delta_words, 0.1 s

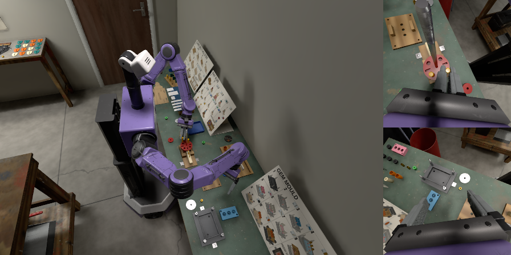R 189 967 405, -33 83 -45, -80 0 60, 94. L -15 1044 760, -14 79 -59, -97 0 23, 10. Base. Camera 1171, 3 78 63, 100 -4 0

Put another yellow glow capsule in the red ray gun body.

R right 0 L right 1 down 3 near 9 tipaway 0 close 10 B500500500
